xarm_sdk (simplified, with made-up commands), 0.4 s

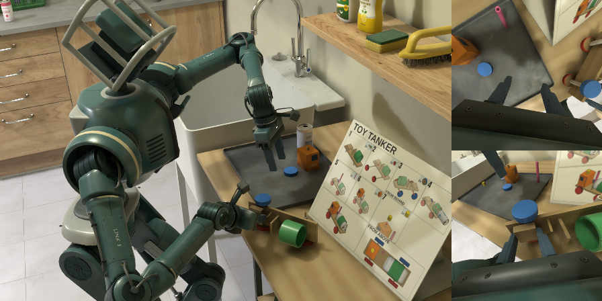R 366 -13 56, 32 78 -53, 92 -38 0, 39. L 402 169 123, 21 -4 -98, -21 -98 0, 60. Base. Camera 652 -1309 1005, -23 84 -49, 97 22 -7
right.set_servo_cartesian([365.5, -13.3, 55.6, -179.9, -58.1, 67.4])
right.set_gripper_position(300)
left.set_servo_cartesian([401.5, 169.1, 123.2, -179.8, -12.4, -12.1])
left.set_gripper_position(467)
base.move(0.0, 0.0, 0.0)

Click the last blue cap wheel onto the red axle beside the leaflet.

right.set_servo_cartesian([365.5, -13.3, 55.6, -180.1, -58.1, 67.6])
right.set_gripper_position(220)
left.set_servo_cartesian([414.1, 268.1, 91.5, -179.6, -13.8, 14.9])
